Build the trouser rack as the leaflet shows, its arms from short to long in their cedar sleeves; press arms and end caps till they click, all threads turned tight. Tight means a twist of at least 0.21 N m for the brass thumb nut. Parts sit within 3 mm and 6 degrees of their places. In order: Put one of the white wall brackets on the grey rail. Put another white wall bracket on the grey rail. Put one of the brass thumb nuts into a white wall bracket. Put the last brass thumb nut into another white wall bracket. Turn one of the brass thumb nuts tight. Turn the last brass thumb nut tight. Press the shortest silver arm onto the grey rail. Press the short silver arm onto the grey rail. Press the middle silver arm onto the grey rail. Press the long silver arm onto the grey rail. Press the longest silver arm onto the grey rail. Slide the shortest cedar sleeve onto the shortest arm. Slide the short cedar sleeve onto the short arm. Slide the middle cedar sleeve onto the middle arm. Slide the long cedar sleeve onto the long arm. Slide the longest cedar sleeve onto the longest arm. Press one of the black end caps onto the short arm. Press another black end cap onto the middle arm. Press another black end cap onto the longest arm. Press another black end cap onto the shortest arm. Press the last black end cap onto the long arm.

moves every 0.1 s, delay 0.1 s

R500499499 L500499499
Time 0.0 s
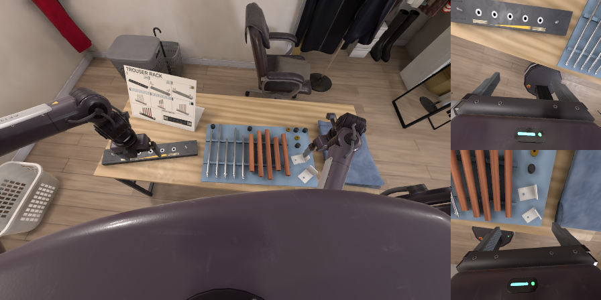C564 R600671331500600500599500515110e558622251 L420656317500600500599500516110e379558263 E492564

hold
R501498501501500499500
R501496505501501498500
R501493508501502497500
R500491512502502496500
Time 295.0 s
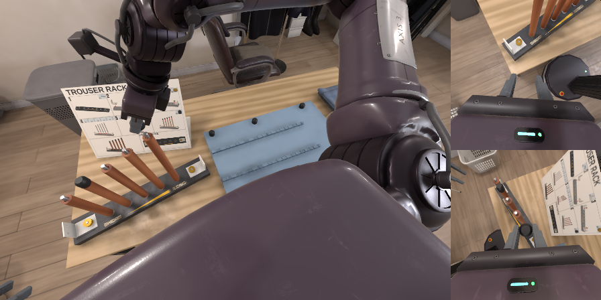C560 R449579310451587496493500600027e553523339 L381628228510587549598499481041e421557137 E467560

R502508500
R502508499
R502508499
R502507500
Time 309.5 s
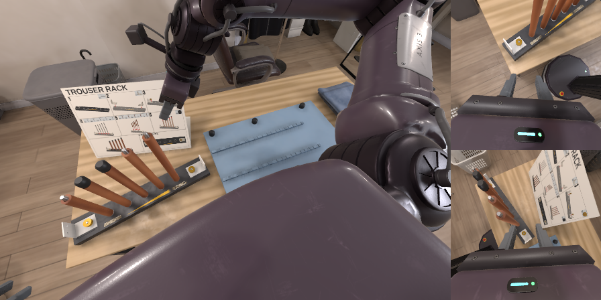C560 R466585331450587501501500600042e574532336 L381628228510587549598499481041e421557137 E467560

R546522536500507500500
R546523535500507500500
R545524534500508499500
R545525533500508499500
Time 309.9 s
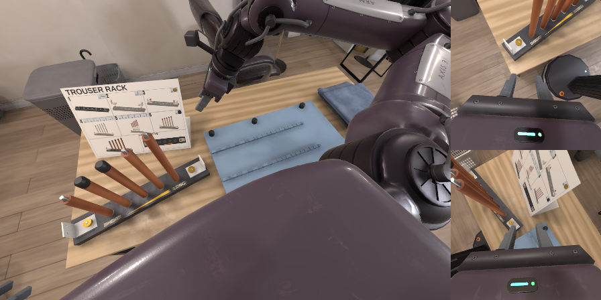C560 R483594345450586505511500599042e588540329 L381628228510587549598500481041e421557137 E467560

R545526533500508500500
R545527532500508500500
R545527532501509500500
R545527532501509500500
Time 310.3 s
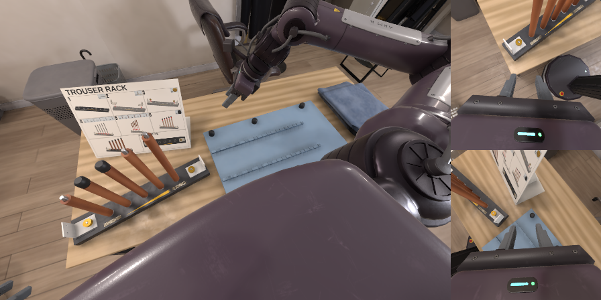C560 R504608362451587512525500597042e602547317 L381628228510587549598500481041e421557137 E467560

R546527530500509500500
R546527529500510500500
R547527530500510500500
R548527529500510500500e505504490
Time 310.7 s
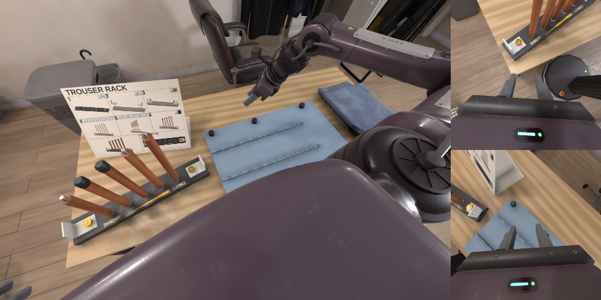C560 R524620376454587519538501592042e608549310 L381628228510587549598500481041e421557137 E467560

R548526528501510500500e503504493
R548525528501510500500e502503496
R548524527500510500500e500502500
R550525527500511499500
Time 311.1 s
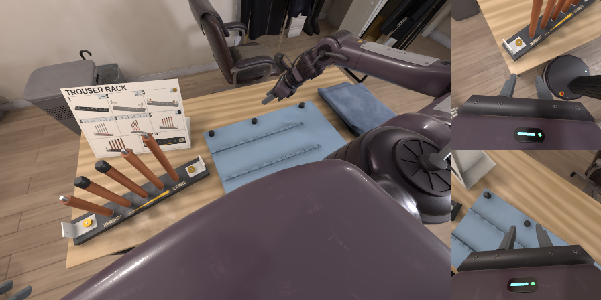C560 R543631388456587525550501587042e609550308 L381628228510587549598500481041e421557137 E467560

R550524527501511499500
R551522526501511500500
R552521525500512500500
R552521524500512500500
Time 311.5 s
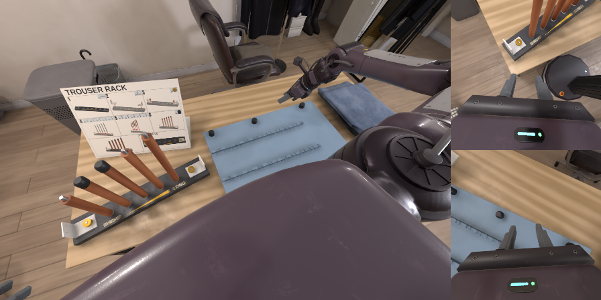C560 R568643402462587532566501575042e606550311 L381628228510587549598500481041e421557137 E467560

R551519524501511500500
R550518522501511499500
R546516520500511499500
R538514516500511500500
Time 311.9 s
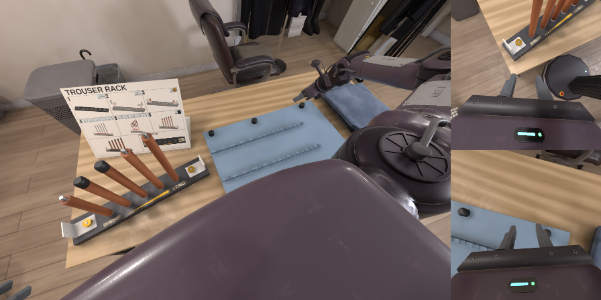C560 R587650411468587538576500565042e602551316 L381628228510587549598500481041e421557137 E467560

R529512512501510500500
R518510506501507500500
R509507502501505500500
R503503500
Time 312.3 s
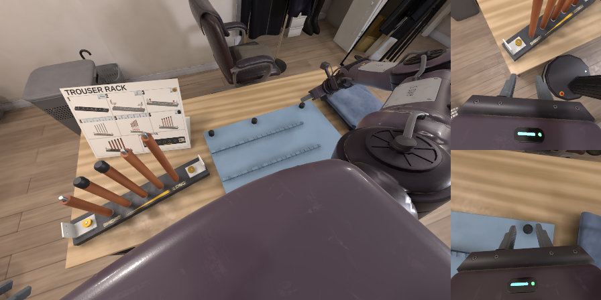C560 R598656416472587541583500555042e597555322 L381628228510587549598500481041e421557137 E467560

R500500499500501500500
hold
hold
hold
R500499499
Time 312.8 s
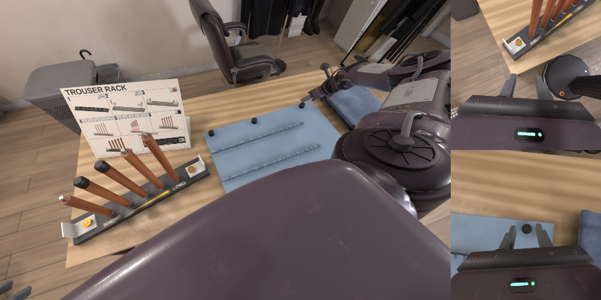C560 R599656416473587542584500554042e596556322 L381628228510587549598500481041e421557137 E467560

R500502500
R499508502500500499500
R499516502
R500523501
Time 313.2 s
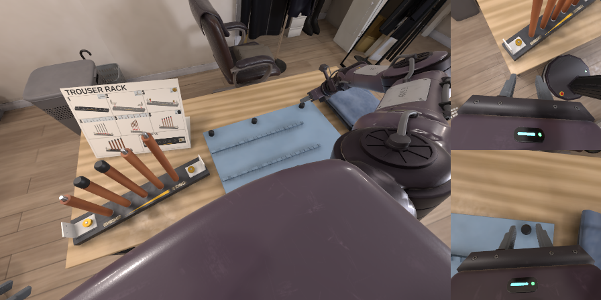C560 R599660417473587542584500554042e593559324 L381628228510587549598500481041e421557137 E467560

R500524500501500500500
R500517499
R500508498
R500502498
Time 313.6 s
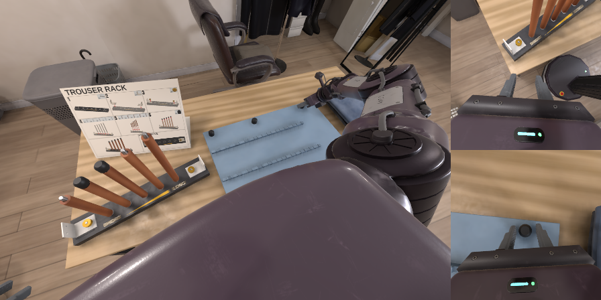C560 R599668417473587542584500554042e590566325 L381628228510587549598500481041e421557137 E467560

hold
hold
R500499500500500500460
hold
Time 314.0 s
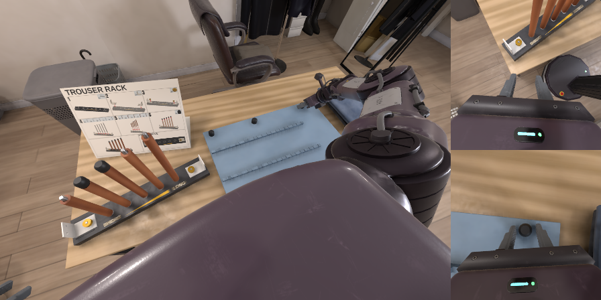C560 R599669417473587542584500554042e589567326 L381628228510587549598500481041e421557137 E467560

hold
hold
hold
hold
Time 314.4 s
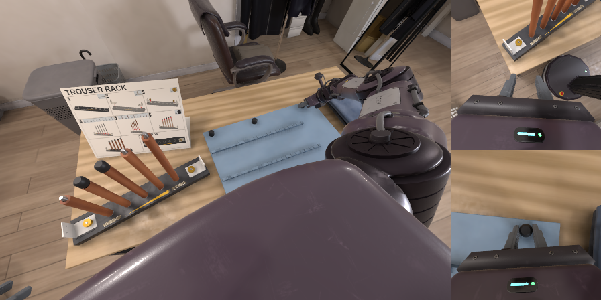C560 R599669417473587542584500554027e589567326 L381628228510587549598500481041e421557137 E467560

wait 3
R499498498
R498498498
R498498498
hold
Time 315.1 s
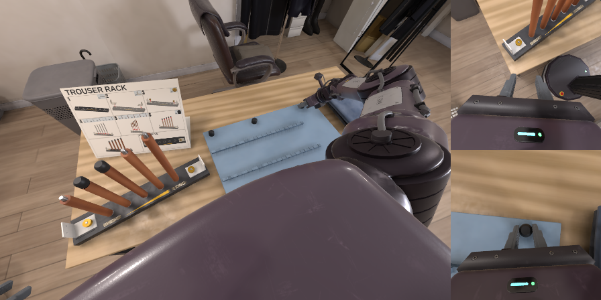C560 R598669417473587542584500554027e590566325 L381628228510587549598500481041e421557137 E467560

hold
hold
R500492499
R500485499
R497478497500498500500
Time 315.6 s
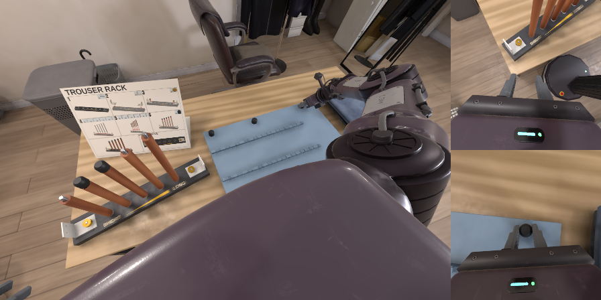C560 R598667417473587542584499554027e592563325 L381628228510587549598500481041e421557137 E467560

R492474495500496500500
R482473490500494500500
R470475485500493500500
R461476481500492500500
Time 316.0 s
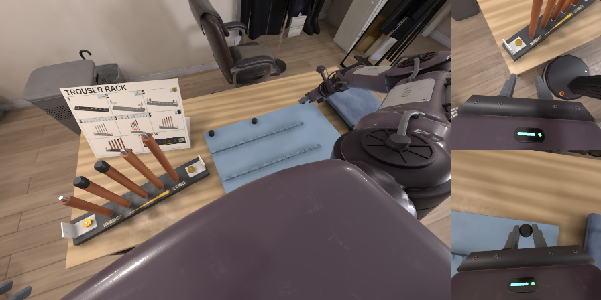C560 R594657415471586541581499558027e597556321 L381628228510587549598500481041e421557137 E467560

R456477478499492500500
R451477475499491500500
R447477473500491501500
R446477472500491501500
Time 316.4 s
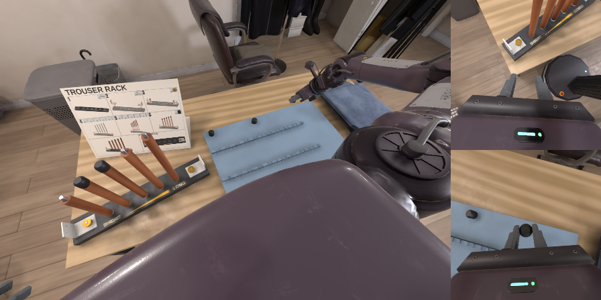C560 R575647405467587537574499568027e605550313 L381628228510587549598500481041e420557137 E467560

R446477471500491500500
R446477471499491500500e505502492 Le499500501
R447477470499491501500
R448476470500491501500
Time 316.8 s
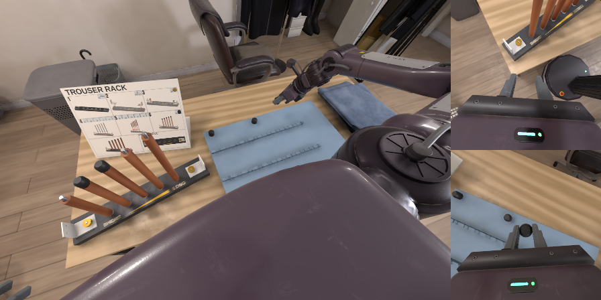C560 R549636391461587532562499578027e609549307 L381627228510587549598500481041e421557137 E467560

R449476469500491500500
R449476468499491500500
R449475468499491500500
R450474468500491500500
